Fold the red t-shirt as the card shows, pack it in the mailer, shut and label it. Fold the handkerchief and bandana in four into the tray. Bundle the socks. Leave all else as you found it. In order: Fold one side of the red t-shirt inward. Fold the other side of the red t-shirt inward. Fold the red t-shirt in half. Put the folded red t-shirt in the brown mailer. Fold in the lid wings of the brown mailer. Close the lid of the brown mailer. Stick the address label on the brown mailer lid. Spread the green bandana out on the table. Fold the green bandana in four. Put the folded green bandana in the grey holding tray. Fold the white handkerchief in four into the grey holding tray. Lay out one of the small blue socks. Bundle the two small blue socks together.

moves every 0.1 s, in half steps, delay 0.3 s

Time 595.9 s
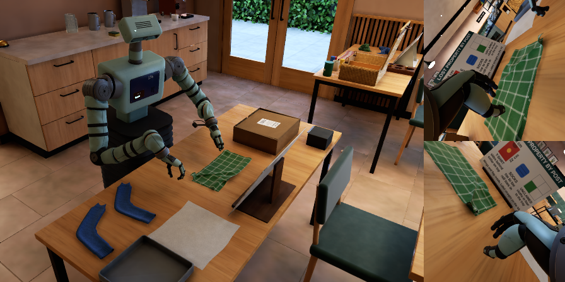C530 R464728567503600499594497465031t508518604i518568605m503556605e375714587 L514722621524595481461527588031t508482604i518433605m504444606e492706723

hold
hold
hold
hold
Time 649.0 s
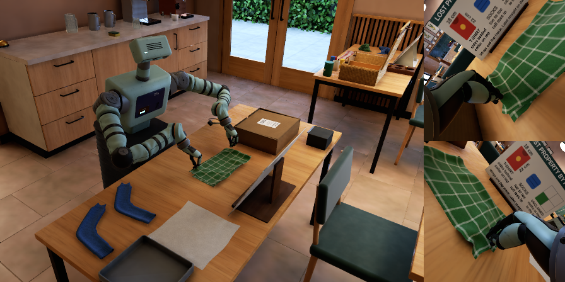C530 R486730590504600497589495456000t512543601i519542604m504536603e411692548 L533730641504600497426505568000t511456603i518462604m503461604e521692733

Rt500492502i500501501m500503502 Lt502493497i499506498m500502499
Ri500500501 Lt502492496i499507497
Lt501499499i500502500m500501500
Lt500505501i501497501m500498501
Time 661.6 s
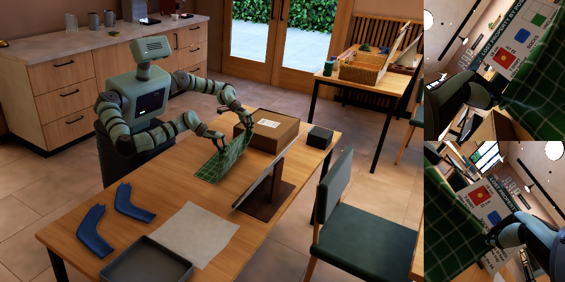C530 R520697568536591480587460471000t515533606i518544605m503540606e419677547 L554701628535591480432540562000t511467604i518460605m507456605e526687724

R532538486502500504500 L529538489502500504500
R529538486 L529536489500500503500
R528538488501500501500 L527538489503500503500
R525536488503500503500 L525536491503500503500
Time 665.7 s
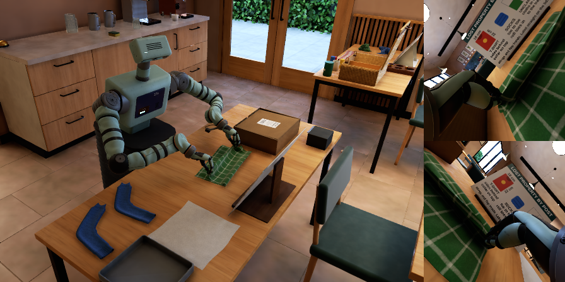C530 R503730580530594484589467470000t515533605i518545605m503540606e408699550 L537730641530594485427533560000t511466604i518460605m507455605e513704736

R496494502515500531500m502486491 L497494503514502529500
R496494502515500531500 L497494503515502528500
R494494500515500531500 L496494502517500529500
R494496500515500531500 L496494502515500531500
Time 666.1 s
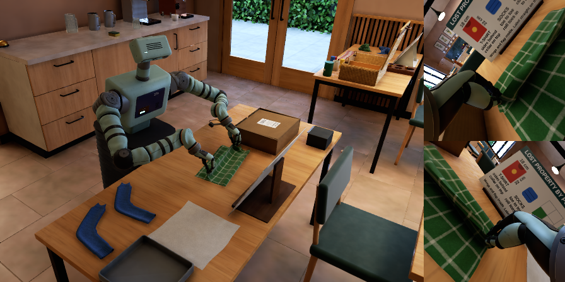C530 R502730580508600495594491467000t515533605i518545605m503540606e414693550 L537729641508600496422509562000t511466604i519459605m507455605e518698732

R494496500515500531500 L497494500515500531500
R494496500515500528500 L497496500515500531500
R494498500515500528500 L496498502515500531500
R494500500514500529500 L496498502514502529500
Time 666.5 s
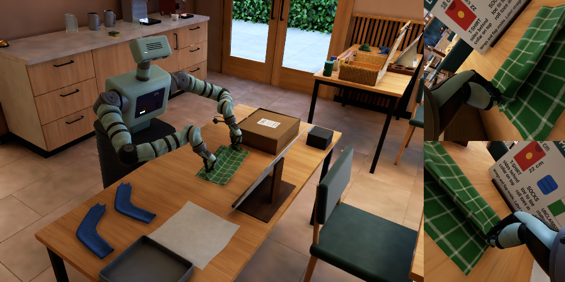C530 R501729581482598508593520468000t515534605i518545606m503540606e420688551 L535729642483598509424481562000t510466604i519459605m507455605e523693727

R494500500514500526500 L496498502512502528500
R496500502514500524500 L499498501512500525500
R494498500509500519500 L497498500511500518500
R494498500506500514500 L497496500506500514500
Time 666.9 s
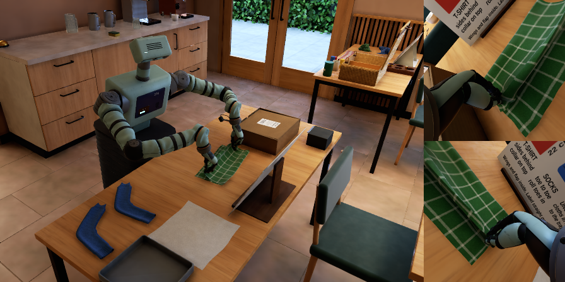C530 R500730581464592517587539471000t515534605i518546606m503540606e426684553 L534730642465592518430461559000t510466604i519459605m507455605e526690722

hold
hold
hold
hold
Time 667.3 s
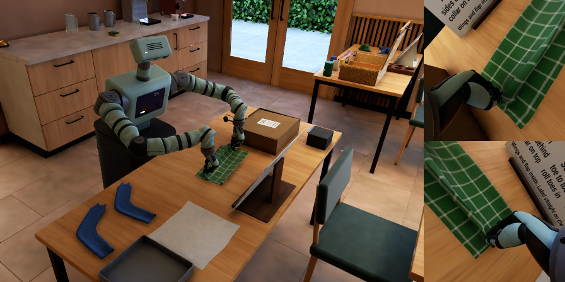C530 R499730582453585523581552474000t515534605i518546606m503540606e429682555 L534730643453585523435449556000t510466604i519459605m507455605e527689719

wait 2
L497496500
R496498499
R496500499 L496498502500500497500
R496502499498500496500 L494500503498500496500
R494506500498500493500 L493504502497502494500
R494506500497500492500 L492506503496502493500
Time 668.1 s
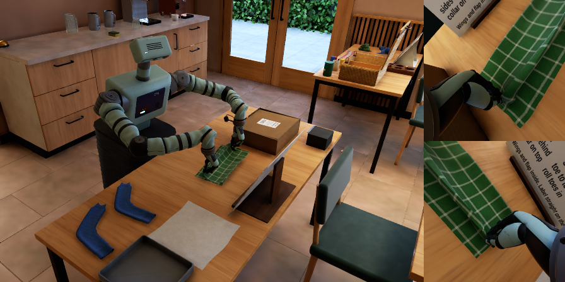C530 R499730582453585523581552474000t515534605i518546606m503540606e429683555 L533730643454585523435449556000t510466604i519459605m507455605e527689720

R494506500496500493500 L489504503496500493500
R494506500496500493500 L492504503497500492500
R496504499 L494502503497500494500
R496502499500500497500 L494500500497500497500
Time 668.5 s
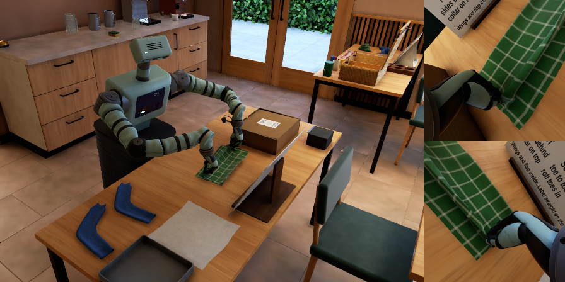C530 R498732582458588521584547473000t515534605i518546606m503540606e427685554 L532732643458588521433454558000t510466604i519459605m507455605e526690722

L497498500
hold
hold
Rt501526487i498487494m501496496
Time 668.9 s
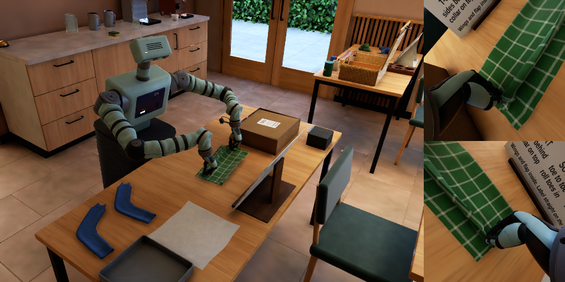C530 R498733582460589520585544472000t515534605i518546606m503540606e425686554 L531733644461590520431457558000t510466604i519459605m507455605e525691723

Rt495495499i499508501m501509501
Rt494485500m501509500
Ri500508500m501509500
Rt496481500i500508500m500508499
Ri500508499m500505499
Ri501509499
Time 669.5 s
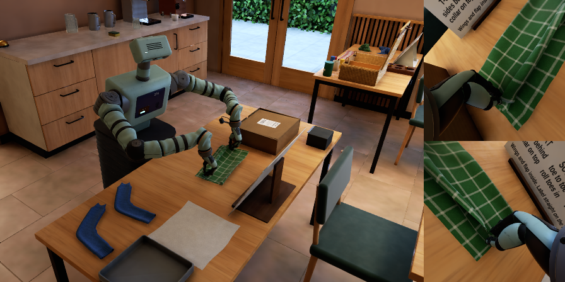C530 R498734582460589520585544472014t510524605i517553606m503549607e425686554 L532733644461590520431457558000t510465604i518460605m507455605e525691723

Rt499496499
hold
hold
hold
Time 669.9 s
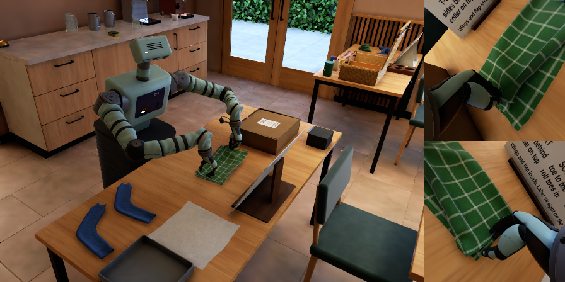C530 R498734582460589520585544472032t508513604i518562605m503554606e425686554 L532733644461590520431457559000t510465604i518460605m507455605e525691723

hold
Lt504482492i498511495m497498499
Lt498515501i499492502m498491500
Lt498520501i499492502m497491500
Lt499521501i500492502
Lt499514500i500492501
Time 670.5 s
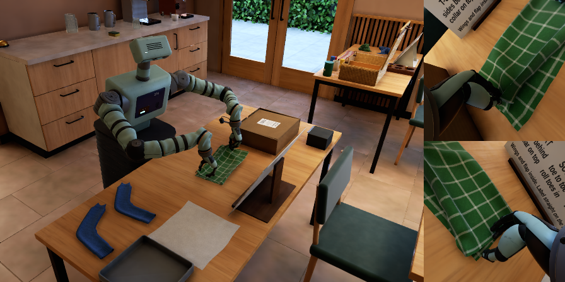C530 R498734582460589520585544472035t508512604i518564605m503554606e425686554 L532733644461590520431457559000t508465603i517459605m506453605e525691723

Li500492501
Li500492500
Li500492500
Li501492500
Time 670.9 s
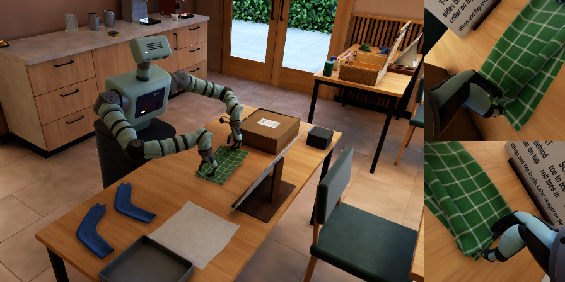C530 R498734582460589520585544472035t508512604i518564605m503554606e425686554 L532733644461590520431457559026t507486604i517450607m504446605e525691723

Li501492499
Li501493499
Li500496499
R497496500499500499500 Lt506493500i500504499m500495500
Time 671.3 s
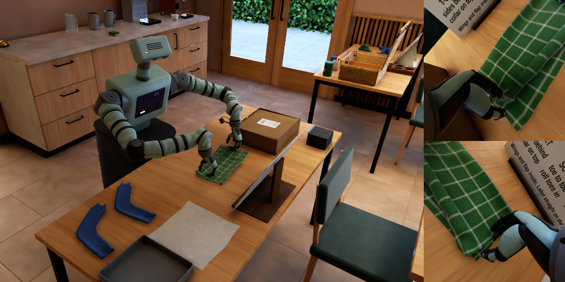C530 R498734582460589520585544472035t508512604i518564605m503554606e425686554 L532733644461590520431457559033t507488604i517440607m504445605e525691723

R497492500498500496500 L497496500500500494500e497510497
R497490500497500494500 L496496502498498490500
R496486502496500493500 L493498502494498486500
R494482503494500489500 L494500503492498482500
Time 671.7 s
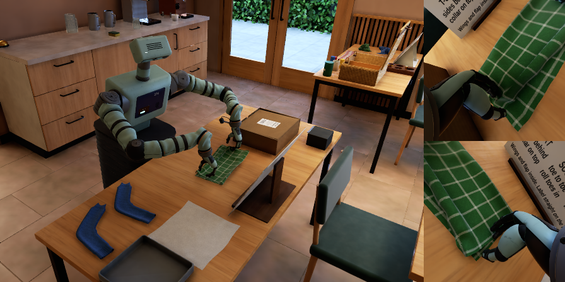C530 R498733582461590520586544472035t508512604i518564605m503554606e425686553 L532733644461590520431457558032t510485604i518438606m504443605e525692723

R493480502492498485500 L494500503491496481500
R492478503492498482500 L493500502489496479500
R490478505492498482500 L493500502491496478500
R492478506492496482500 L493502502492496479500
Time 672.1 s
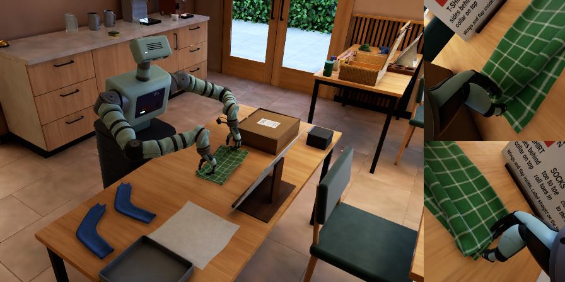C530 R498731582467593516589536471035t508512604i518564605m503554606e422685551 L531734644472595515426469559028t513481604i518440606m504440605e523694726

R492478509491494481500 L494504503492496482500
R490480510492494482500 L496504502492496485500
R490484507495494485500 L496502502494498486500
R493488507497494489500 L496500502495498490500
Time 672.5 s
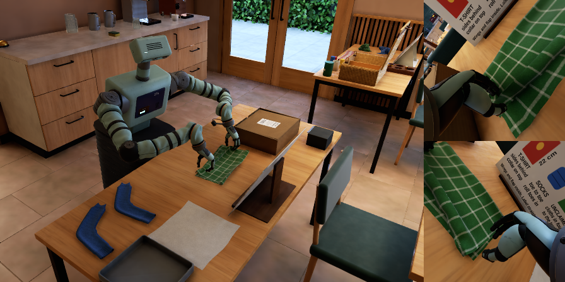C530 R497726583481598509593521471035t508512604i518564605m503554606e418686549 L531735644487599507420485558028t513481604i518440606m504440605e520696730

R495492506497494492500 L497502500496500493500
R497492506497496494500 L497504500496500493500
R497492506497496494500 L496504502497500492500
R496492507497496494500 L496504502497500492500
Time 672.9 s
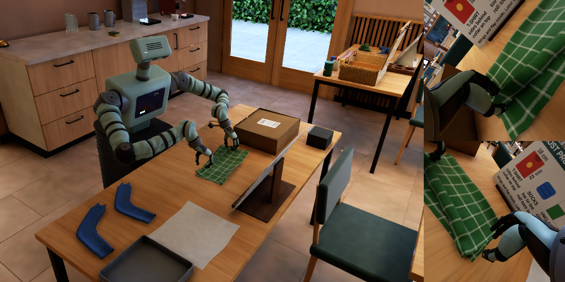C530 R496724585491600505596509475035t508512604i518564605m503554606e415687547 L531736644496600502418495557028t513481604i518440606m504440605e518699731

R497492503498498496500 L497502500
hold
R497498500
hold
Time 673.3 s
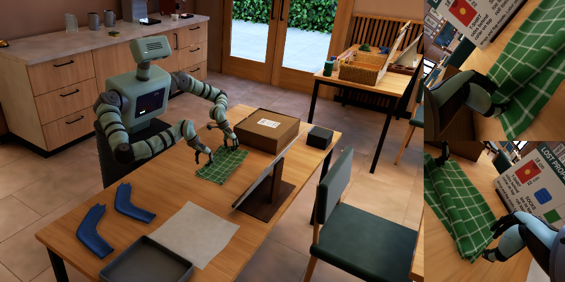C530 R496723586495600502597505478035t508512604i518564605m503554606e414687547 L531737644501600500418501557028t513481604i518440606m504440605e517700732

Lm499499501
hold
hold
hold
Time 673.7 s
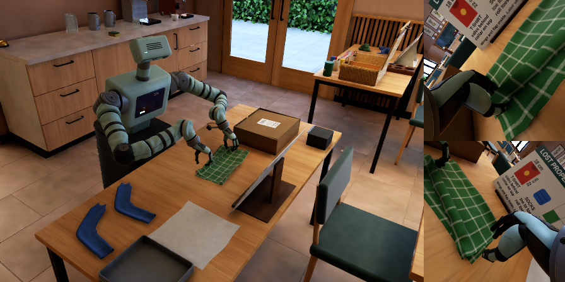C530 R496723586496600502597505478035t508512604i518564605m503554606e414687547 L531737644502600500418501557028t513481604i518440605m503441605e517700732

Lt500501500i500499500m500498501
L497500503t500507501i500493500m500491501
L494500503t500512500i500488500m500483500
L493500504t500514500i500487500m500479499
L493500504t500513500i500491500m500481499
L493500504t500510500m501486499
L493500504t500508499
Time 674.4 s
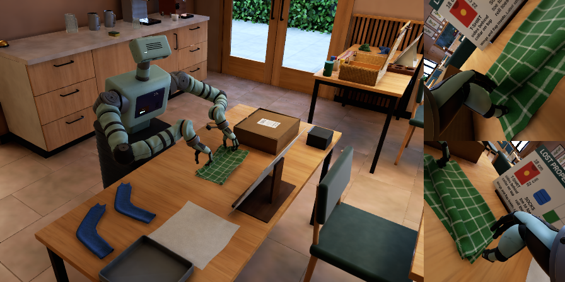C530 R496723586496600502597505478035t508512604i518564605m503554606e414687547 L530738645502600500418502557049t513490605i518430606m503428605e516701733

R499496501 L493502504m501495500
L493500504t500492500i500504500m500504501
L492500506t501481500i499511500m500510501
L492500506t502472498i499517499m500514501
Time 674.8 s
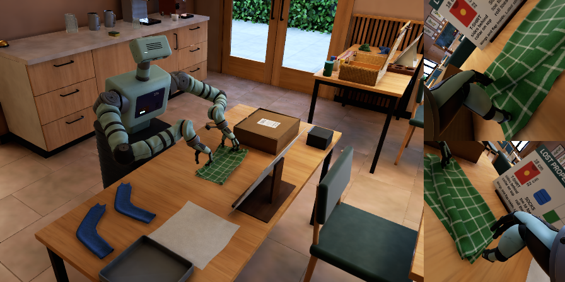C530 R496723586496600502597505478035t508512604i518564605m503554606e414687547 L529738645502600500418501557065t513498604i518425606m504415604e516701734

L493502504t502477497m500512500
L494502503t501487497i500509498m500512499
L494502503t500497499i500505499m500511500
Lt499503501i500502500
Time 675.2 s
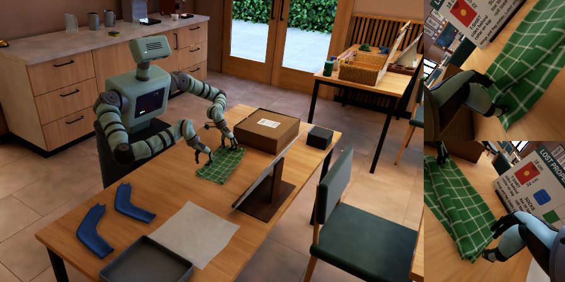C530 R496723586496600502597505478035t508512604i518564605m503554606e414687547 L528738646502600500418502557026t514473603i517441605m504427605e516700734

L496500502t499505502i500499501
hold
Lt499503501m500503501
hold
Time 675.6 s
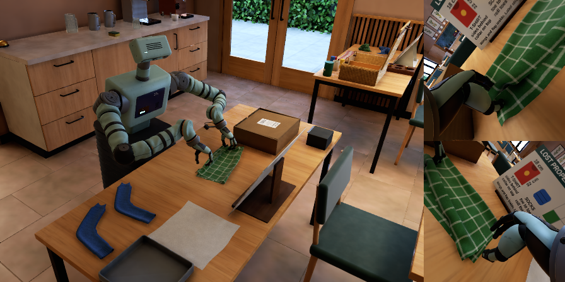C530 R496723586496600502597505478035t508512604i518564605m503554606e414687547 L528738647502600500418502557022t514474603i517444604m504435604e515701735

Lt500502500
Rt505503501i500499500m500505500 Lt500502500
R504496498499500499500m500509500 L497492500500500503500t500502500
R514496494498502496500 L497478500t500505500i501496500m500501500
R528496488497504494500m500505500 L501460501500500503500t500507501i501494501m499499500
R542496482497508494500 L503448500t500507501i500494501
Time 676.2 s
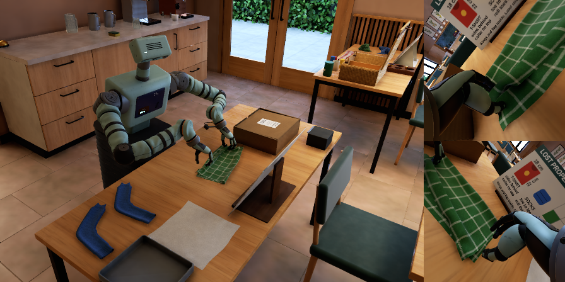C530 R496723586496600502597504478035t511513604i518564605m503559606e414687548 L527737647501600500418501557025t513477604i517443605m504437605e516700735

R552498477498512496500 L521454498501498501500i500496500m500499500
R556504475500514497500 L546464494501496501500t500502500
R556510475499514499500 L559478492501496501500
R554512474499510499500 L563490494500494500500
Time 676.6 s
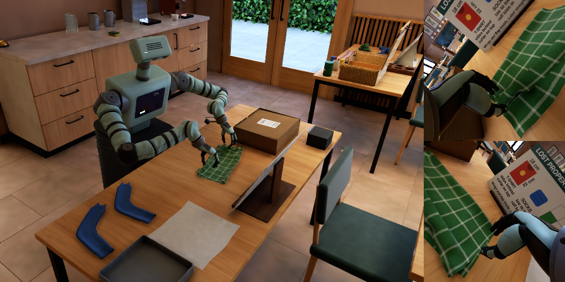C530 R506723582499600501596501472036t512515605i518563605m503563606e419687550 L530728646500600500418500557035t513484605i518437606m503436605e519695734

R543512480499506499500 L549498497499494499500
R529508486500504497500 L532500497499496499500
R512502492500502497500 L517500499
R501498496499502499500
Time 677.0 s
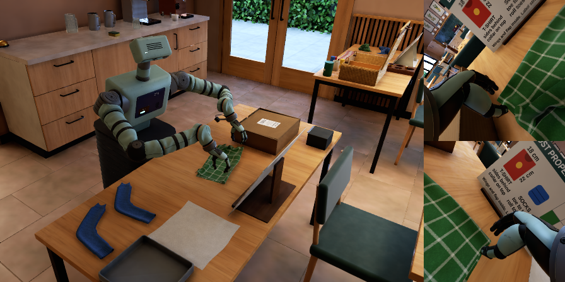C530 R519726576499600500593501464036t512515605i518563605m503564606e427687556 L544726645499600500415499553036t513485605i518436605m504436605e521692732

R497498500 L497496500
hold
hold
R500502500 L497502497500492500500
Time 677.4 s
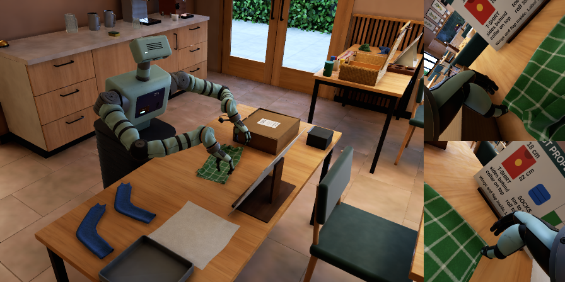C530 R520727575499600500593501463036t512515605i518563605m503564606e428688557 L545727645499600500415499553036t513485605i518436605m504436605e521692732

R500508500 L497508494500482500500
R500518500500502497500 L496518493500476497500
R500528500500504497500 L496526493500474497500
R499532499 L497530494501482499500
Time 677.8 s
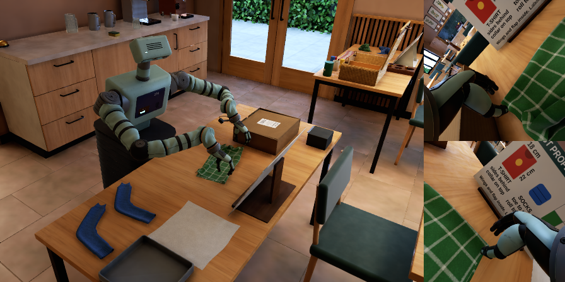C530 R520728575499600500593500463036t512515605i518563605m503564606e429688557 L545728644499600500412499547036t513485605i518436605m504436605e521694730

R497532500 L497532497
R496526502 L497528500500498500500
R499516501 L497518500
R497508500
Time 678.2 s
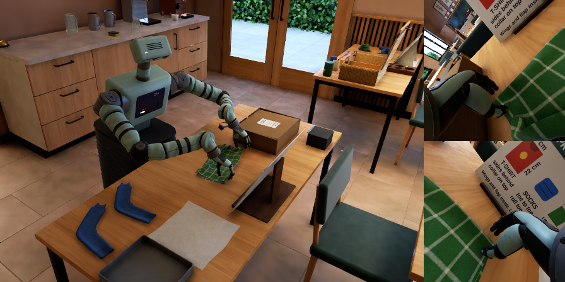C530 R521736575500600500592500462036t512515605i518563605m503564606e428692559 L545736643500600500406500535036t513485605i518436605m504436605e520699726

L497500500
hold
hold
Lt500501500
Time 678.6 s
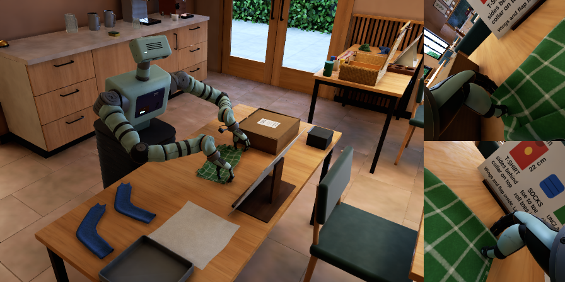C530 R520738575500600500592500462035t512515604i518563605m503564606e428693560 L545738643500600500406500534036t513485604i518436605m504436605e519701726

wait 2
Rt500505500i500496500m500494500 Lt500495500i500505500m500505500
L496500502
Rt500505500i500496500m500494500 Li500505500m500505500
Rt500505500i500496500m500494500 Lt500496500i500505500m500505500
Rt500505500i500496500m500494500 Lt500496500i500505500m500505500
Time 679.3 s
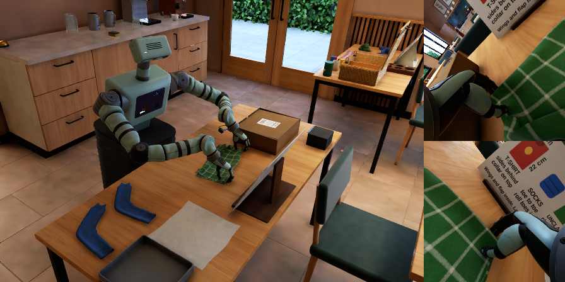C530 R520738576500600500592500462030t512517605i518560605m503559606e428693560 L545738643499600500406499535031t512483604i518439605m504440605e519701726

R499502499t500505500i500496501m500494500 L500502500t500495500i500505500m500505500
Rt500506499i500496500m500494499 Lt500495500i500505500m500505500
Rt500506500i500495500m500494499 Lt500494500i500505500m500505500
R499504499t500506500i500493500m500493500 Lt500494500i500505500m500505500
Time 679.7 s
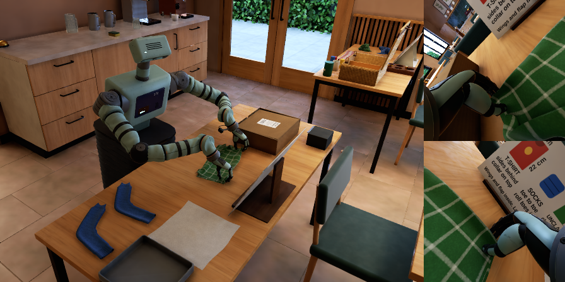C530 R520738576500600500592500462022t512520605i518556605m503553606e428693560 L545737643499600500406499535023t512481605i518445605m504445605e519701726

Rt501501500m500494500 L500504500t500498500i500506500m500505500
Ri500494499m500494499 Li500506500m500505500
Ri500493499m500493499 Li500506500m500505500
Ri500493499m500493499 Li500507499m500506499
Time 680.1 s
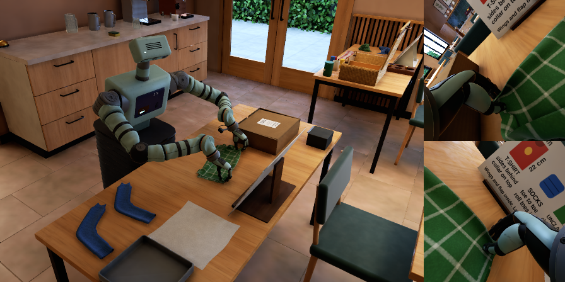C530 R520737576500600500592500462014t512522605i518550606m503547606e428693560 L545737643499600500406499534015t512478605i518450606m504451605e519701726

Rm500494500 L499502501i500507499m500506500
Ri500495499m500495499 Li500507498m500506499
Ri500495499 Lm500505500
R496502499 L499504501t501483496i499508497m500504498
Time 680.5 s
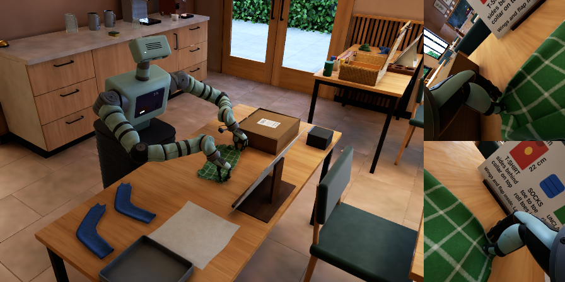C530 R520738576500600500592500462008t512521605i518543605m503541606e428693560 L545737643499600500406499534010t512479605i518457606m504457606e519701726

Rt500505499i499500500 Lt503470489i498515492m500507495
Rt501519495i498492496m501495497 Lt505461481i497521487m501511492
R499504499t503531488i497484491m501491494 L497504500t506465482i497521487
Rt505536482i497479487m502488492 Lm502510494
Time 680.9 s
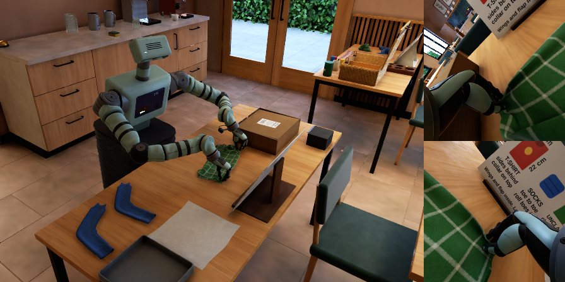C530 R520738576501600500592499462005t513522605i518541605m503538605e428693560 L545737643500600500406500534000t512474604i518461604m503461604e519701726

Rt504534483
Ri497480488 Li497522487m501511494
R496504499i497479487 Lt506466482m501512493
Rt504533483 L496504502i497522486
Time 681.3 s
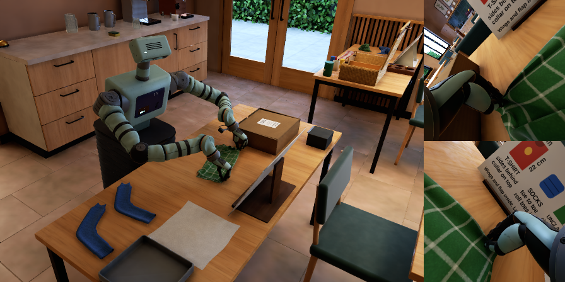C530 R520738576501600500592499462000t513527604i518539604m503538605e428693560 L545737643500600500406500534000t511472604i517461604m504461605e519701726

R496506499i497478487 Lt506465482i496522486m501512493
L494504500
R494504500 Lt506465482
Rt504534483 Lt506464482
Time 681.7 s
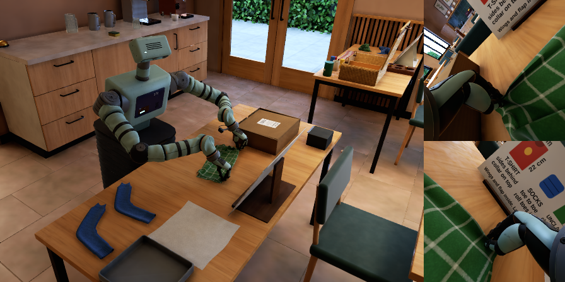C530 R520738576501600500592499462000t513528604i518539605m503538605e428693560 L545737643500600500406500534000t511472604i518462604m504462605e519701726

R496506499 L496504502
R494506500 Lt506464481
L496504502
Ri497478486 L496504502
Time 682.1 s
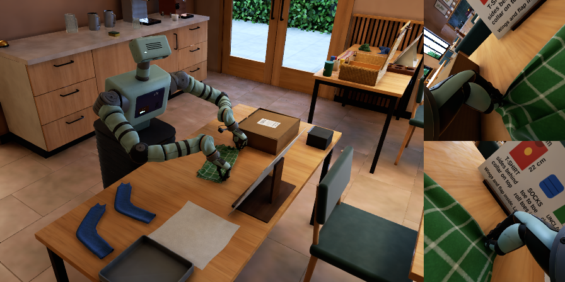C530 R520738576501600500592499462000t513528604i518539604m503538605e428694559 L544737643500600500406500535000t511470604i518462604m504462605e519701726

R494506500 L496504502
L496504502
hold
R496504499
R496506499
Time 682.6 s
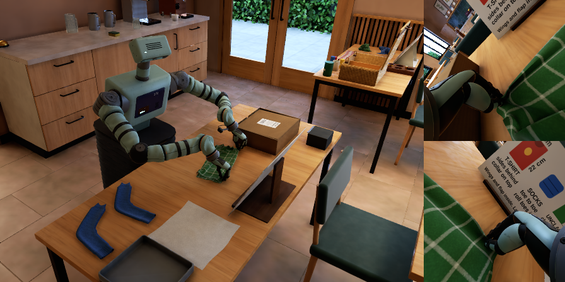C530 R520738576501600500592499462000t513528604i518540605m503538605e427694559 L544737643500600500406500534000t511470604i518462604m504462605e519701726

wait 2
R494494500500496500500 L496492502500504497500
R492480500500494500500 L493480502500506497500
R489460503498494496500 L489462503500506494500
R483444506498494493500t504534482 L483446506497506492500
R476438511497498492500 L475438509497504489500
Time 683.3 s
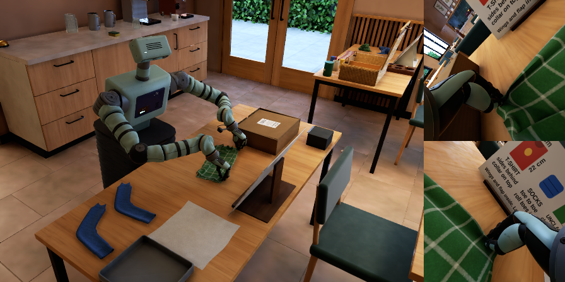C530 R519737576501600500593499463000t513528604i518539604m503538605e427693558 L544736644501600500407501536000t511470604i518462604m504462605e519700727

R469436512495500487500 L471436511495502487500
R468436511497502486500 L471436511495502487500
R468436511495502487500 L473434508497500486500
R472432507494502486500 L482428502495500485500
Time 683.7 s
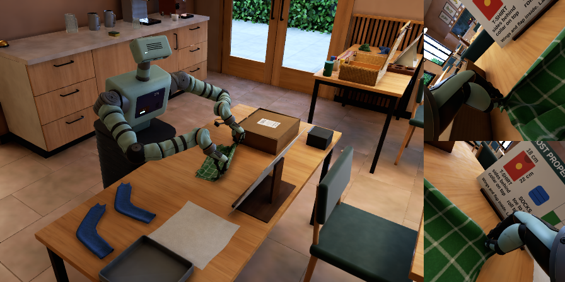C530 R516725578507600497594493466000t513528604i518539604m503538605e422690554 L540725645508600497408508539000t511470604i518462604m504462605e521695730

R475428501494502486500 L487426496495504485500
R476428497495504487500e489472482 L488430492495504487500
R478436491495506487500e488472483 L488436486495504487500
R481456479497508492500 L492456476497508492500
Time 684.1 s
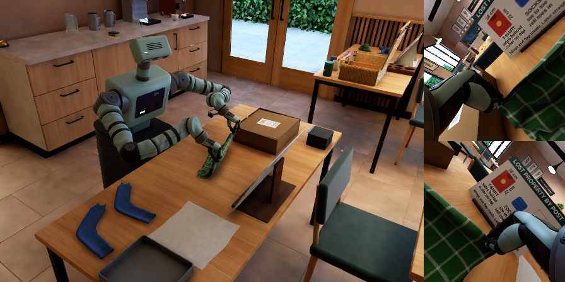C530 R509708579519598492591479465000t513528604i518539604m503538605e419686549 L536708646521598492411522540000t511470604i518462604m504463605e524689729

R485474467497510494500 L497474462497510494500
R488486454498510496500 L509486443498512496500
R490490444500512497500 L519490427498512496500
R491494439499514499500 L521492424497512497500
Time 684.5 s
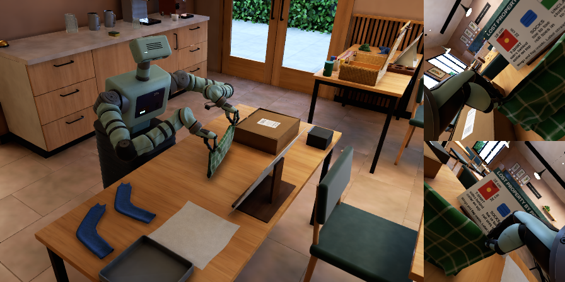C530 R506698574526596488587471461000t513528604i518539604m503538605e415682546 L535698640527596488415529544000t511470604i518462604m504463605e527687723

R494496442499512499500 L522494427499512499500
R495496446499510499500m502488492 L520496431499512499500
R498496446499510499500 L520498434499512499500
R503500453500508500500 L519498441499510499500
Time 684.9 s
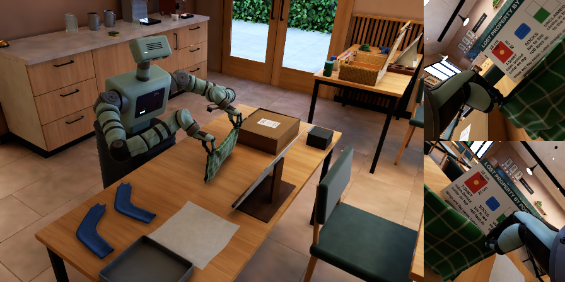C530 R504697563526595486583470454000t513528604i518539605m503538605e410681543 L539697626527595486419530550000t511470604i518462604m504463605e528690709

R503500459500508500500 L518500448499508499500
R502500469500506500500 L514500461
R501500479500504500500 L510500474499504499500
R501498490 L504500487
